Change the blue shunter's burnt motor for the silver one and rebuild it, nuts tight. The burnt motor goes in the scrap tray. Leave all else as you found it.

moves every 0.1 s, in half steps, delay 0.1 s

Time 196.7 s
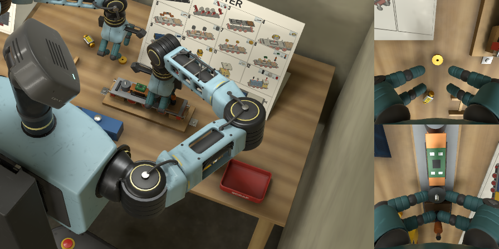C557 R499849492500600501535500594020t519482608i519519609m481508604r481491604e544780431 L465852538500600500465500406035t518526610i519474610m481474610r481526610e395774516

R499454497i500492496m500502501r500498501 L501486481
R497446490t500506497i500492495 L503472465
R497446480t500506496m500499499r500501499 L506456446
R498456456t500504498i500495497m500502501r500497501 L508442426
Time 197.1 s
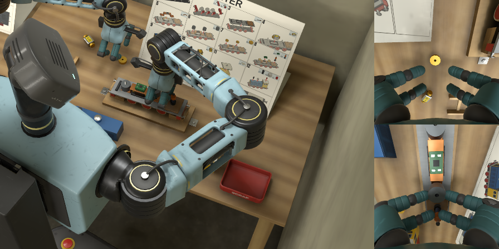C557 R499842492500600501535499594020t519482609i519519609m481511605r481489605e545777430 L465849534500600500465500406035t518526610i519474610m481474610r481526610e394771516

R496476423t500503499i500495498m500500501r500499501e529484458 L509428405e496480499
R495502397t500498503i500502503m500505504r500495504 L511426390e500464496
R495526386498500499500 L512432387
R496528412 L508454415
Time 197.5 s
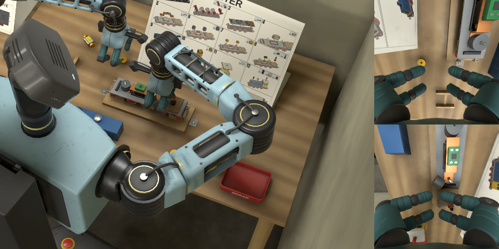C557 R499839480500600501535499594012t519486608i519514607m481513607r481486607e550775422 L467838520501600501465501406035t518526610i519474610m481474610r481526610e392766515

Rr500499501 L504476450
hold
hold
hold
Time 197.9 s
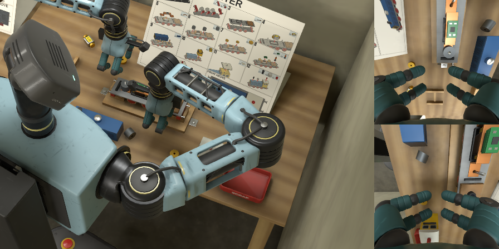C557 R498842472500600501535499594014t519485609i519515609m481515609r481484609e552776419 L468834511500600500465500406035t518526610i519474610m481474610r481526610e393764515

R499498497500500500500
R499498497
hold
hold
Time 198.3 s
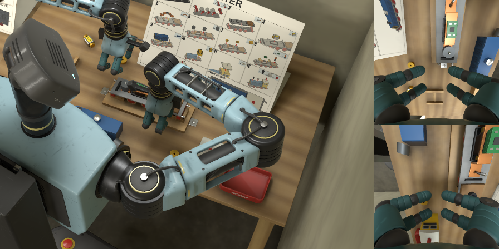C557 R498842472500600500535500594014t519485609i519515609m481515609r481484609e552776418 L468834511500600500465500406035t518526610i519474610m481474610r481526610e393764515

hold
hold
hold
R488502493500502500500t500489501i500511501m500511501r500489501
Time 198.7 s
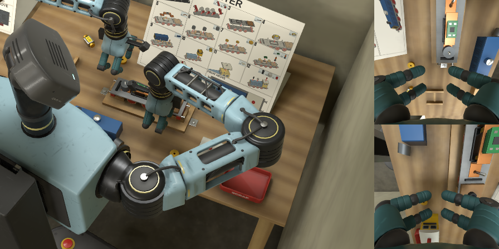C557 R498842472500600500535500594014t519485609i519515609m481515609r481484609e552776418 L468834511500600500465500406035t518526610i519474610m481474610r481526610e393764515

R475506486500504500500t500487504i500513504m500513504r500487504
R455512478500510500500t500489503
R437518469500518500500m500506502
R419522460500526500500
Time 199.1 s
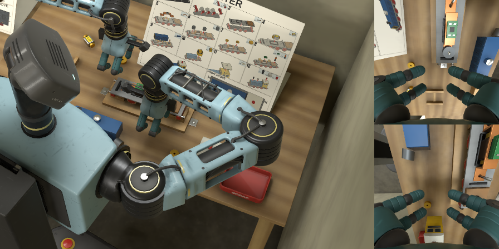C557 R493843469500600500540500592039t519472612i519527613m481527613r481473613e551777421 L468834511500600500465500406035t518526610i519474610m481474610r481526610e393764515

R411524454500530500500r500499500
R416522456500528500500i500501500
R430518464500522500500
R448514473499514502500
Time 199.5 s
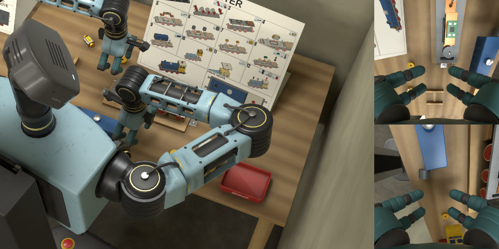C557 R479847462501600500554499584040t519472612i519528613m481528613r481472613e546780428 L468834511500600500465500406035t518526610i519474610m481474610r481526610e393764515

R462510481499508502500
R477506487e491502512
hold
hold
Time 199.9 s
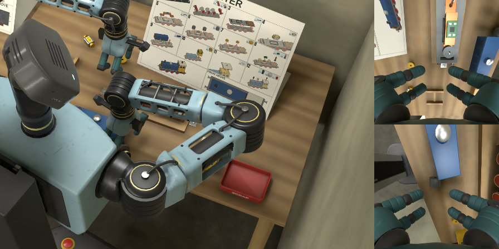C557 R475849460500600500556500583040t519472612i519528613m481528613r481472613e544781431 L468834511500600500465500406035t518526610i519474610m481474610r481526610e393764515

hold
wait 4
Rt500508508i500494504m500494504r500506504
hold
Rt500509508i500494504m500490500r500506504
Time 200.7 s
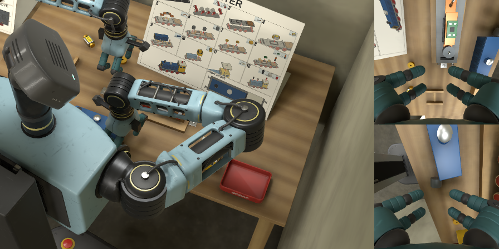C557 R475849460500600500556500583039t519473614i519528614m481527613r481472613e544781431 L468834511500600500465500406035t518526610i519474610m481474610r481526610e393764515

Rt500502508i500494504m500485493r500506504
Rt500497508i500493504m500486493r500507504
Rt500492507i500493503m500486492r500507503
Rt500492505i500496503m500488491r500504503
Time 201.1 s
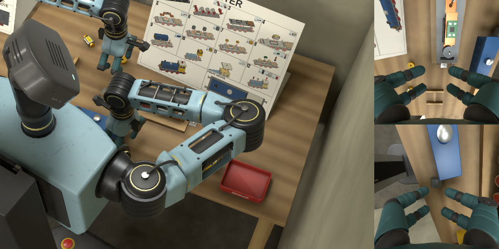C557 R475849460500600500556500583025t519477627i519519619m481511610r481481619e544781431 L468834511500600500465500406035t518526610i519474610m481474610r481526610e393764515

Ri500500504m500489492r500500504
Ri500502504m500490493r500498504
Ri500504504m500491494r500496504
Ri500505504m500491494r500495504
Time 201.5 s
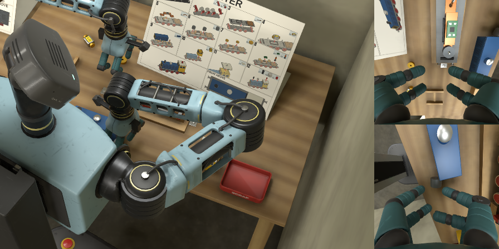C557 R475849460500600500556500583031t519471631i519518624m481499601r481482623e544781431 L468834511500600500465500406035t518526610i519474610m481474610r481526610e393764515

Ri500505504m500492494r500495504
Ri500505503m500492494r500495503
Ri500505503m500492494r500495503
Ri500506503m500493493r500508502
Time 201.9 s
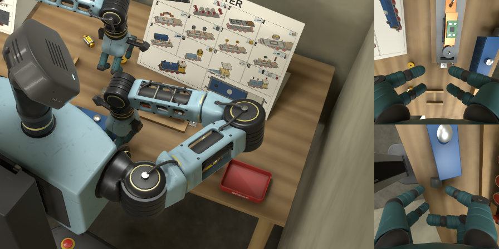C557 R475849460500600500556500583037t519470631i519524628m481489595r481476628e544781431 L468834511500600500465500406035t518526610i519474610m481474610r481526610e393764515

Ri500505503m500493493r500518494
Rm500493493r500518494
Rr500517493
Rr500516491
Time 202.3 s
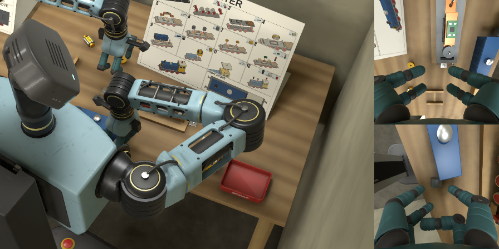C557 R475849460500600500556500583043t519470631i519529631m481481587r481491624e544781431 L468834511500600500465500406035t518526610i519474610m481474610r481526610e393764515

Rr500515490
Rr500515489
Rr500514488
Rr500513488
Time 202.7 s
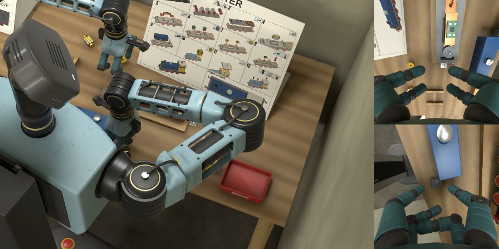C557 R475849460500600500556500583043t519470631i519530631m481480583r481505616e544781431 L468834511500600500465500406035t518526610i519474610m481474610r481526610e393764515

Rr500512487
Rr500512487
Rm500498502r500511487
Rr500510487
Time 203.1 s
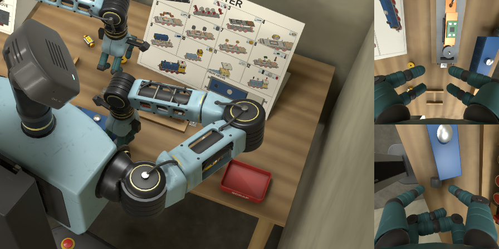C557 R475849460500600500556500583043t519470631i519530631m481481582r481511608e544781431 L468834511500600500465500406035t518526610i519474610m481474610r481526610e393764515

Rr500510487
R498500499502500501500r500510486
R499502497503502503500
R499504497508502507500r500510486
R500508496511502515500
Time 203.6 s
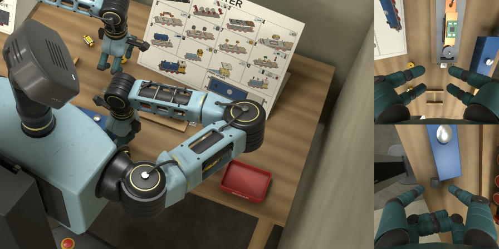C557 R474849460498600501557500582043t519470631i519530631m481481581r481512606e545782430 L468834511500600500465500406035t518526610i519474610m481474610r481526610e393764515

R501510496517502522500
R502514494522502530500
R502516494527504534500
R502516494530504538500
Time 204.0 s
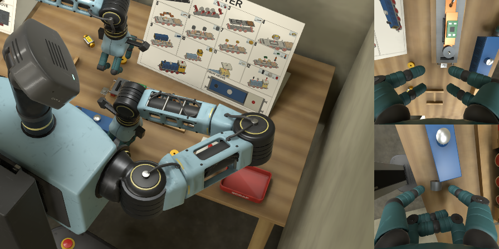C557 R474851460484598512558499581043t519470631i519530631m481481581r481512606e551785420 L468834511500600500465500406035t518526610i519474610m481474610r481526610e393764515

R501518496530504540500
R501518496530504540500
R500520496527502536500
R500524496521502528500
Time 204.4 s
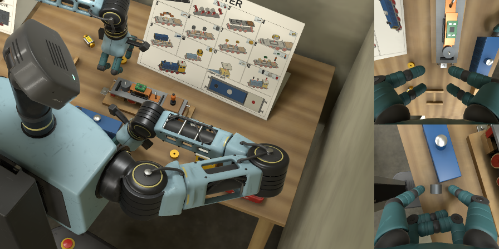C557 R474854460464589528560499580043t519470631i519530631m481481581r481512606e557790404 L468834511500600500465500406035t518526610i519474610m481474610r481526610e393764515

R500530496514500518500
R501532498e502510479
R500530500
R498522499
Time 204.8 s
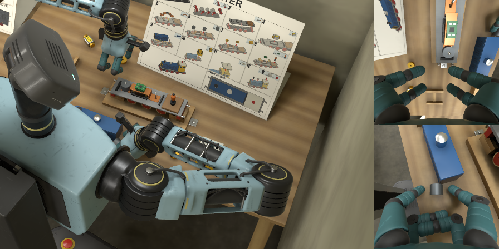C557 R474859460457584533560500580043t519470631i519530631m481481581r481512606e557792398 L468834511500600500465500406035t518526610i519474610m481474610r481526610e393764515

hold
hold
hold
hold
Rt500511500i500488500
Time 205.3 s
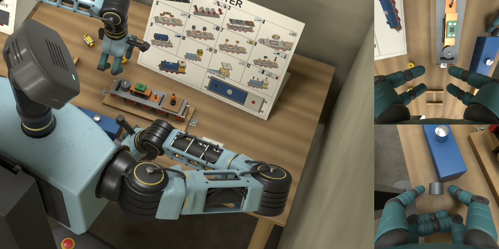C557 R474860460457584533560500580043t519470631i519530631m481481581r481512605e557793398 L468834511500600500465500406035t518526610i519474610m481474610r481526610e393764515

hold
Ri500489500
hold
Rt500503500i500496500
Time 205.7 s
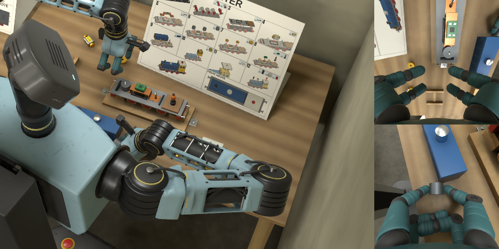C557 R474860460457584533560500580021t519481632i519519632m481481581r481512605e557793398 L468834511500600500465500406035t518526610i519474610m481474610r481526610e393764515

Rt500504500i500494499
Rt500505500i500492498
Ri500491497
Rt500506499i500490496
Rt500506498i500488496
Rt500507497i500487495
hold
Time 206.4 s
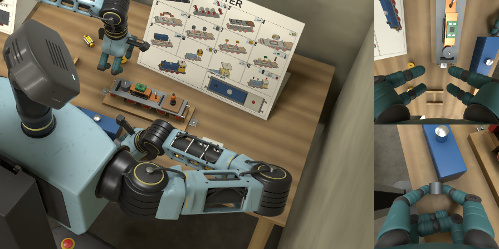C557 R474860460457584533560500580020t519481632i519518631m481481581r481512605e557793398 L468834511500600500465500406035t518526610i519474610m481474610r481526610e393764515

hold
R499494497
R501488498498500499500
R509484499491492490500
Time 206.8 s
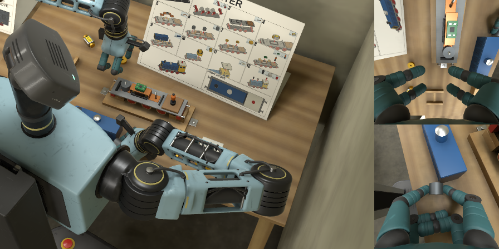C557 R474860460457584533560500580020t519481631i519517631m481481581r481512605e557793398 L468834511500600500465500406035t518526610i519474610m481474610r481526610e393764515

R516482502483484476500
R522484504478476468500
R524486505476474463500
R526488504475472460500
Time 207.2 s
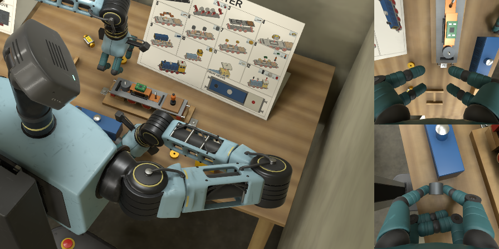C557 R477858460465591522553500585020t519481631i519517631m481481581r481512605e556788406 L468834511500600500465500406035t518526610i519474610m481474610r481526610e393764515

R525488503477472459500
R525488503478472457500
R524488505481472456500e467464579
R524490505483472455500e460462579
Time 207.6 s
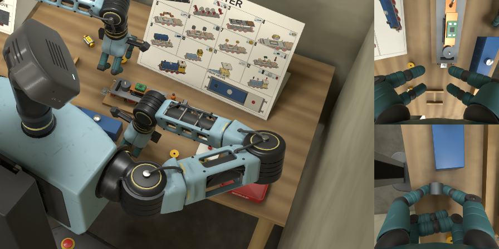C557 R482856461484599507539500592020t519481631i519517631m481481581r481512605e552783418 L468834511500600500465500406035t518526610i519474610m481474610r481526610e393764515

R522490504484472453500e457468576
R522490504486472454500e453472572
R522490504489472453500
R521492502490472453500
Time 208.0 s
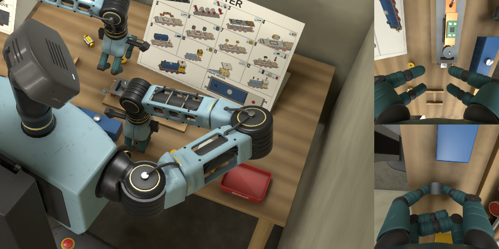C557 R486855461509600498524500597020t519481631i519517631m481481581r481512605e545778429 L468834511500600500465500406035t518526610i519474610m481474610r481526610e393764515

R518492503492472454500
R519494501493472452500
R518494503495472453500
R519494501497472452500
